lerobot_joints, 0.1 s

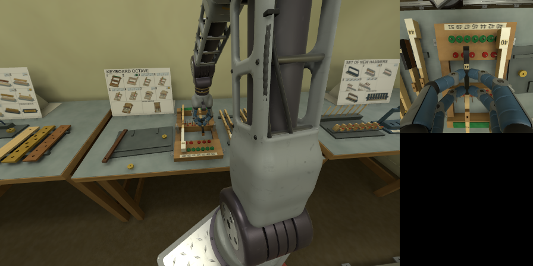R joints 22 18 119 0 44 -82, 712 -169 141, -1 0 -100, 50 87 -1, 3, tips 19 -8 146, 18 10 146, -18 10 146, -18 -9 146. Torso joints 385. Base. Head -35 43. Camera 289 142 542, 60 -42 -68, -58 -82 0
{"j1.pos": 21.7, "j2.pos": 17.8, "j3.pos": 118.6, "j4.pos": -0.4, "j5.pos": 44.3, "j6.pos": -81.7, "grip.pos": 2, "thumb_x.pos": 18.5, "thumb_y.pos": -8.3, "thumb_z.pos": 145.7, "index_x.pos": 18.4, "index_y.pos": 10.4, "index_z.pos": 146.0, "middle_x.pos": -18.4, "middle_y.pos": 10.1, "middle_z.pos": 145.8, "ring_x.pos": -18.4, "ring_y.pos": -8.7, "ring_z.pos": 145.7, "t1.pos": 384.8, "forward.pos": 0.0, "left.pos": 0.0, "turn_left.pos": 0.0, "pan.pos": -35.2, "tilt.pos": 42.5}

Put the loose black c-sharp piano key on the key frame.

{"j1.pos": 15.8, "j2.pos": 19.4, "j3.pos": 116.4, "j4.pos": 0.2, "j5.pos": 44.7, "j6.pos": -76.2, "grip.pos": 0, "thumb_x.pos": 18.5, "thumb_y.pos": 17.3, "thumb_z.pos": 129.8, "index_x.pos": 18.4, "index_y.pos": -26.8, "index_z.pos": 121.0, "middle_x.pos": -18.4, "middle_y.pos": -25.9, "middle_z.pos": 121.5, "ring_x.pos": -18.4, "ring_y.pos": 26.3, "ring_z.pos": 121.6, "t1.pos": 384.8, "forward.pos": 0.0, "left.pos": 0.0, "turn_left.pos": 0.0, "pan.pos": -35.2, "tilt.pos": 42.5}
